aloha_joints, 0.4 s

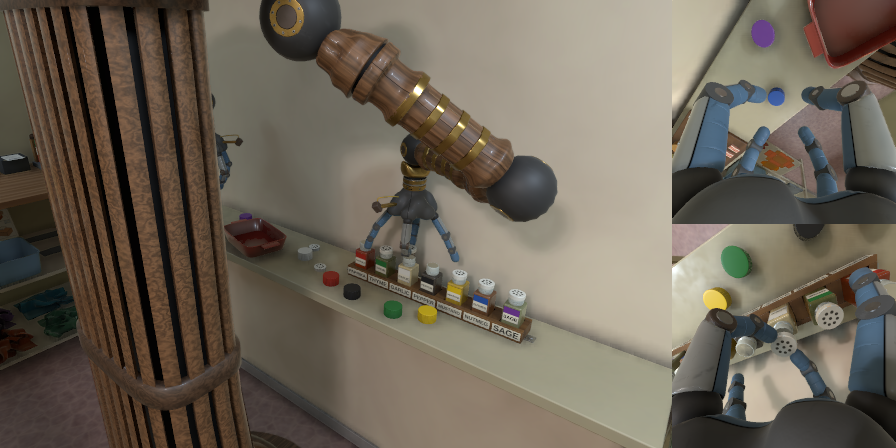R joints 67 57 -111 119 51 -89 39, 508 -225 985, 0 0 -100, 94 34 0, 33, tips 0 -26 163, 116 0 177, 0 26 162, -122 0 175. L joints -75 -55 81 115 54 -97 100, 441 560 1035, 1 0 -100, 0 -100 0, 75, tips 0 47 179, 47 0 179, 0 -47 179, -47 0 179. Torso joints 575. Base. Camera -485 -783 1531, 71 59 -39, 64 -77 1
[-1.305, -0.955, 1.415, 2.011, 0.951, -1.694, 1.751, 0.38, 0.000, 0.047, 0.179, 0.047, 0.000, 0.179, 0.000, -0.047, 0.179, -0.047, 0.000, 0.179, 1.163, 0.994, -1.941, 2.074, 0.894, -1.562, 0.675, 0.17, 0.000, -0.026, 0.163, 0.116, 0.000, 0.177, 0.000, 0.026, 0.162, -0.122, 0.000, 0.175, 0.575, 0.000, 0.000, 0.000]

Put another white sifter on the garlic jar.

[-1.305, -0.955, 1.415, 2.010, 0.951, -1.694, 1.751, 0.38, 0.000, 0.047, 0.179, 0.047, 0.000, 0.179, 0.000, -0.047, 0.179, -0.047, 0.000, 0.179, 1.168, 0.986, -1.955, 2.057, 0.881, -1.546, 0.665, 0.09, 0.000, -0.023, 0.161, 0.116, 0.000, 0.177, 0.001, 0.021, 0.160, -0.122, 0.000, 0.175, 0.575, 0.000, 0.000, 0.000]
